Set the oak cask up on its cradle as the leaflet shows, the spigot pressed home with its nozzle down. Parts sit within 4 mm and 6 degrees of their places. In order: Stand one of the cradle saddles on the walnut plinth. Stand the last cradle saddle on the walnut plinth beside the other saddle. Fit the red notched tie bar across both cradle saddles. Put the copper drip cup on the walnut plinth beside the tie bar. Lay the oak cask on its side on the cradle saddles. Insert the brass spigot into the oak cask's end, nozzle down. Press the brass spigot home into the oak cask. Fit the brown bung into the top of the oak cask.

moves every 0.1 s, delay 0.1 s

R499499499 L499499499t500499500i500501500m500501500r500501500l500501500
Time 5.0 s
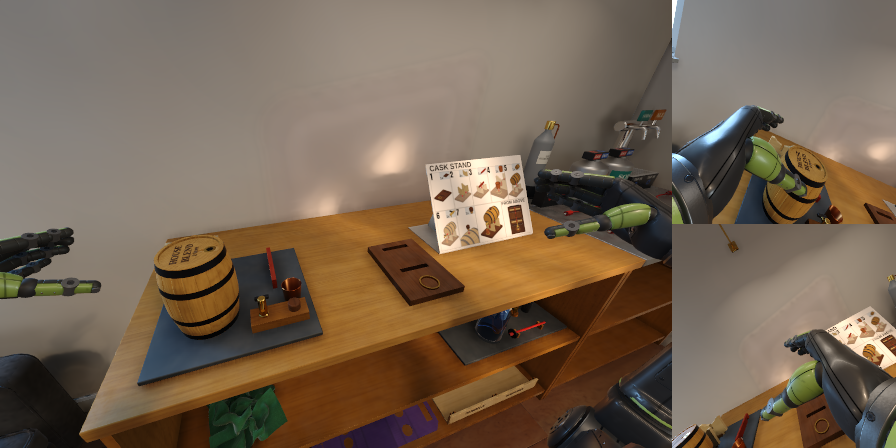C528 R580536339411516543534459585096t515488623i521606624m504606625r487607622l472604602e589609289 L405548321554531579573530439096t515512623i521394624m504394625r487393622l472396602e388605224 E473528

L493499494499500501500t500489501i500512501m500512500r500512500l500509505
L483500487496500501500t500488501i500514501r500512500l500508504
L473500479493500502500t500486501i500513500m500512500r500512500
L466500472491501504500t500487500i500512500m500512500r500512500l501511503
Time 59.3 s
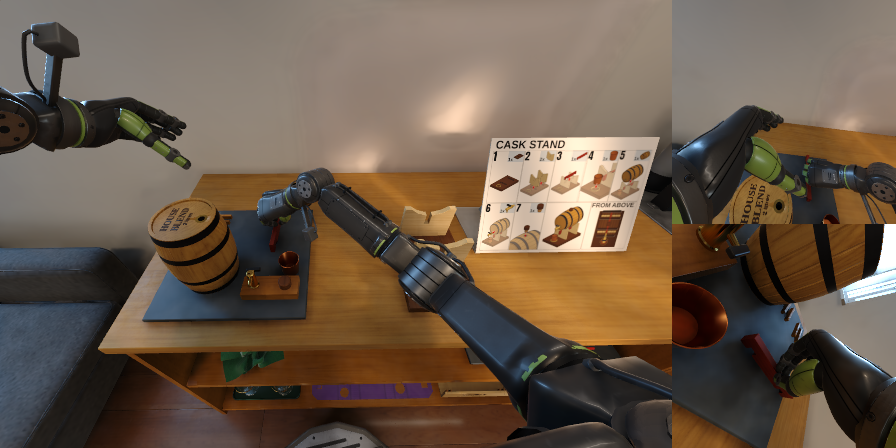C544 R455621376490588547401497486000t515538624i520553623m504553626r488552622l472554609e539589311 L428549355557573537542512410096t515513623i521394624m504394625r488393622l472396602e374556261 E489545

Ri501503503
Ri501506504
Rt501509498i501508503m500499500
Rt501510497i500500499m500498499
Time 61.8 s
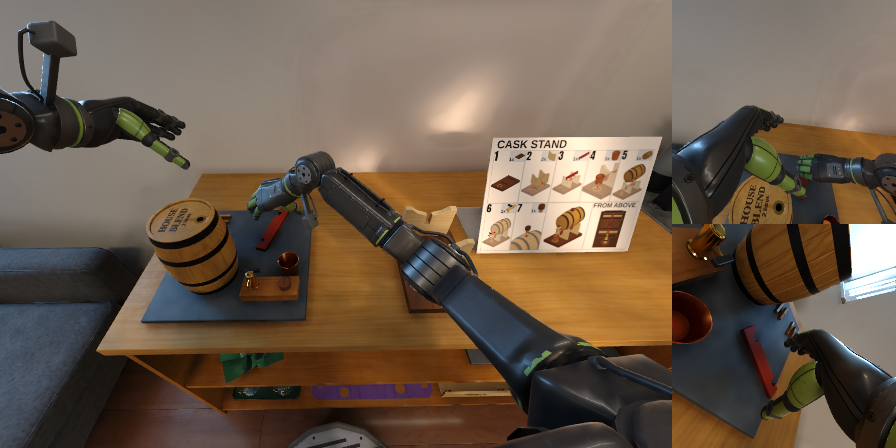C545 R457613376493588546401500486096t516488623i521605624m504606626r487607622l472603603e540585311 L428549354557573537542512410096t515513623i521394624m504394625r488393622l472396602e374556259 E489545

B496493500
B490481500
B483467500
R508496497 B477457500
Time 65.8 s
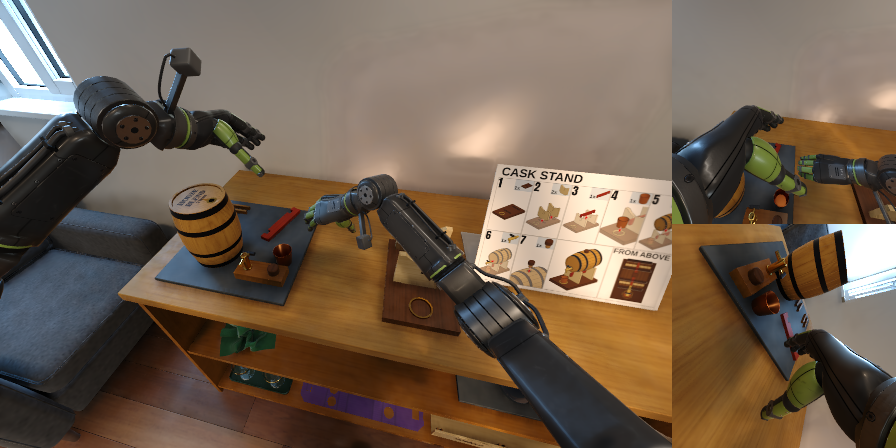C541 R494613378504588547400500510096t516488623i521605624m504606626r487607622l472603603e560587298 L459553367563574523522511403096t515509624i521397625m504396625r488396622l472397603e385558286 E502541

R527472471 L501535518496487508500t500488500i500511500m500513500r500511500l500506503
R528470468 L502536519494486509500t500493500i500512500m500512500r500512500l501508503
R528471468 L502536519493486509500t500493500i500505500m500505500r500511500l501510502
R528470468 L502536518493485509500i500505500m500505500r500505500
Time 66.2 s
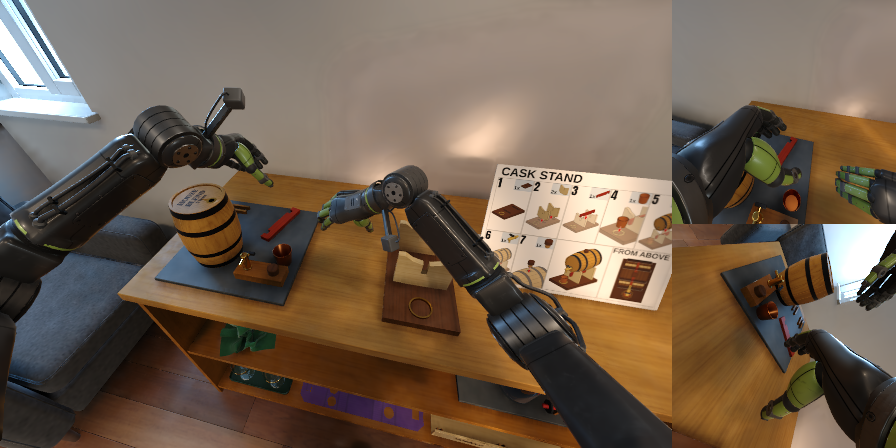C541 R504602367504588547400499510096t516488623i521605624m504606626r487607622l472603603e573589294 L458568375549582528539508408062t515491624i521414625m504414625r488412622l472408608e391561291 E502541

R528470468 L502536517493485508500t500496500i500501500m500501500r500502500l500505500e525503518
R528470469 L502535516493486508500t501490500i500505500m500503500r500501500
R527471470 L500534516493486508500t500496500i500503500m500501500
R522475475 L498534515492486508500t500503500i501501500
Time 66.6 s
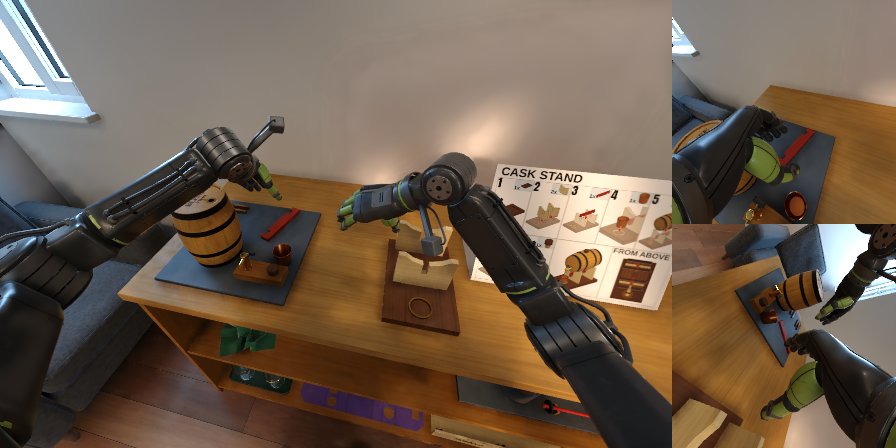C541 R516589354504588547400499510096t516488623i521605624m504606626r487607622l472603603e584588290 L457584384533590527557504418051t515484624i520419625m504418625r488418622l473417609e401563299 E502541

R516481481 L496535514492485507500
R509489489 L493535514492485507500i500499500
L491535513492486507500
L487534512492486506500
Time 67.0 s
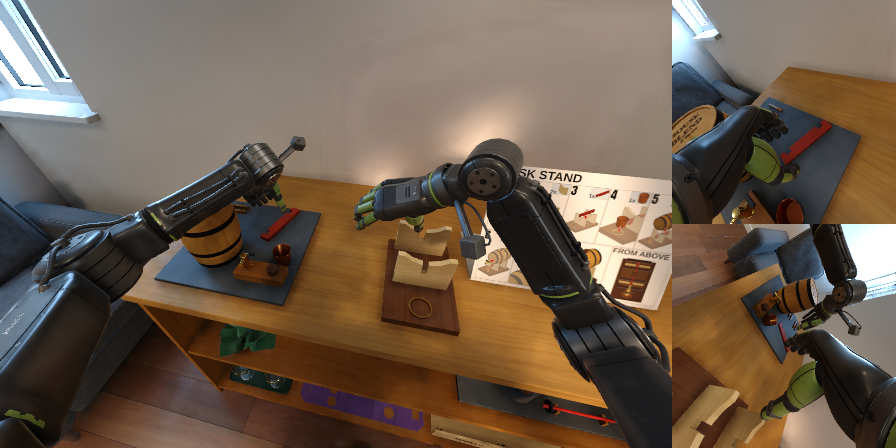C541 R523582346504588547400499510096t516488623i521605624m504606626r487607622l472603603e591585288 L455601390518596521573501432053t515487624i521420625m504419625r488418622l473417609e414566305 E502541

L485531510493486505500
L487524506494488504500
L490516503495491503500
L494507501498495502500
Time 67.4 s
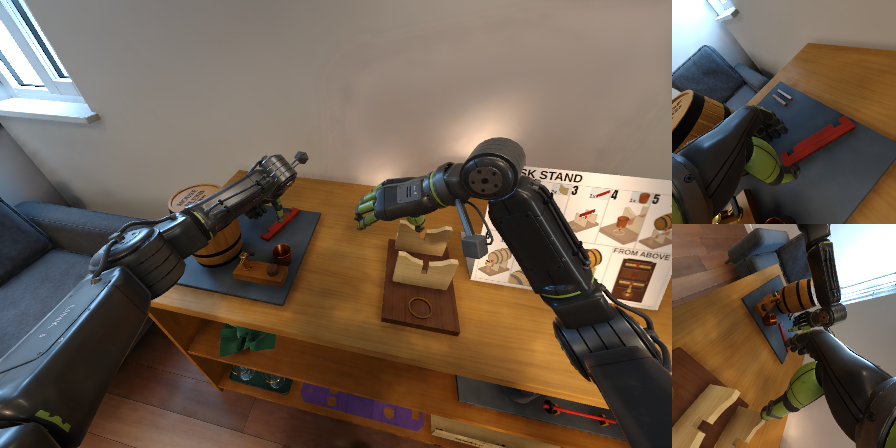C541 R523582346504588547400499510096t516488623i521605624m504606626r487607622l472603603e591585288 L449614394507599512585500448053t515487624i521420625m504419625r488418622l473417609e428568308 E502541

L498501499500498501500
hold
hold
hold
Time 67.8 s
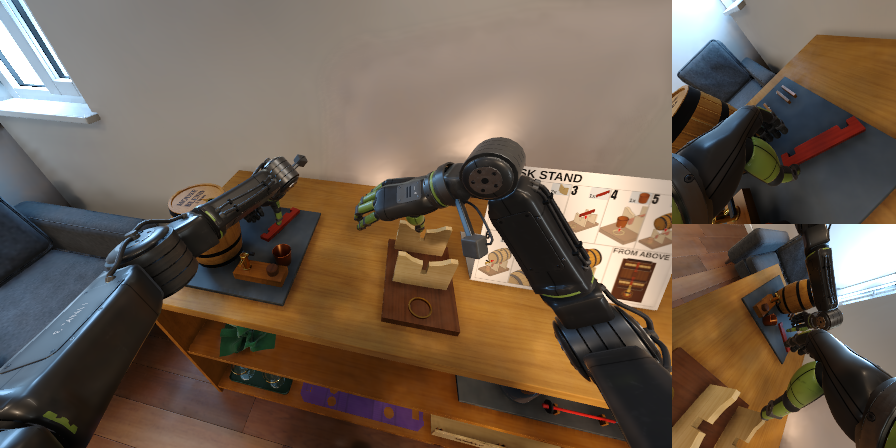C541 R523582346504588547400499510096t516488623i521605624m504606626r487607622l472603603e591585288 L447617395505599510588500452053t515487624i521420625m504419625r488418622l473417609e431568309 E502541

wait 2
L501507499
L501516500
L501521501
L501520501
